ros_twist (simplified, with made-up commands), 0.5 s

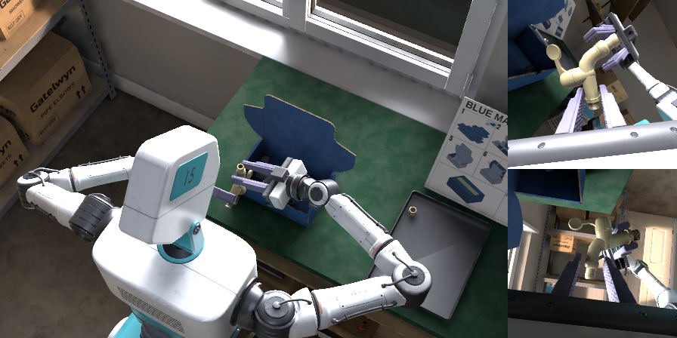R 396 56 959, 1 92 -39, -100 1 0, 42. L 342 57 902, 10 -100 -3, -43 -7 90, 28. Base. Camera -399 -509 2549, 44 29 -85, 50 -86 -3

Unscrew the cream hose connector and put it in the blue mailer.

right_twist: {linear: {x: 0.001, y: 0.001, z: 0.013}, angular: {x: -1.28, y: 0.03, z: 0.01}}
right_gripper: {position: 0.039}
left_twist: {linear: {x: 0.000, y: 0.000, z: 0.000}, angular: {x: 0.00, y: 0.00, z: 0.00}}
left_gripper: {position: 0.000}
cmd_vel: {linear: {x: 0.000, y: 0.000}, angular: {z: 0.000}}
